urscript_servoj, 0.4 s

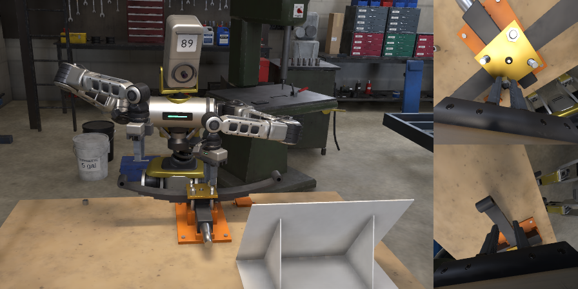R joints 130 31 -111 104 -57 84 164, 395 -107 233, 0 0 -100, -99 16 0, 30. L joints 90 40 -79 117 -85 100 -150, 372 128 139, 0 0 -100, -73 -69 0, 18. Torso joints 389. Base. Camera 1661 92 720, -94 4 -33, 3 100 3
servoj([2.2772, 0.5408, -1.9439, 1.8116, -0.9884, 1.4721, 2.8552]) # right
rq_move(185) # right
servoj([1.5715, 0.7028, -1.3798, 2.0376, -1.4797, 1.7435, -2.6120]) # left
rq_move(213) # left
set_torso([0.389])
set_base([0.000, 0.000, 0.0000])

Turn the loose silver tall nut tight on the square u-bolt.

servoj([2.2784, 0.5404, -1.9430, 1.8089, -0.9869, 1.4746, 2.8536]) # right
servoj([1.5894, 0.6992, -1.3974, 2.0306, -1.4699, 1.7349, -2.9310]) # left
rq_move(255) # left
set_torso([0.388])
set_base([0.000, 0.000, 0.0003])
